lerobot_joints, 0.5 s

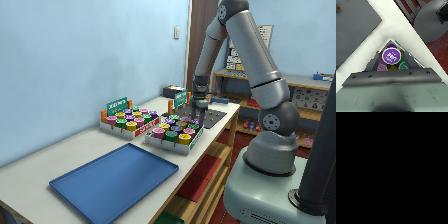R joints 18 30 -21 119 18 35 -102, 397 -257 832, -1 0 -100, -77 64 0, 69. Torso joints 468. Base. Camera 49 720 1262, 44 -83 -35, -87 -48 4
{"j1.pos": 17.8, "j2.pos": 29.6, "j3.pos": -21.3, "j4.pos": 118.8, "j5.pos": 17.9, "j6.pos": 34.8, "j7.pos": -101.8, "grip.pos": 63, "t1.pos": 468.2, "forward.pos": 0.0, "left.pos": 0.0, "turn_left.pos": 0.0}

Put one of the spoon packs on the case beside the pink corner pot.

{"j1.pos": 10.7, "j2.pos": 22.3, "j3.pos": -24.5, "j4.pos": 114.0, "j5.pos": 12.3, "j6.pos": 46.2, "j7.pos": -98.5, "grip.pos": 63, "t1.pos": 468.0, "forward.pos": 0.0, "left.pos": -0.2, "turn_left.pos": 0.0}
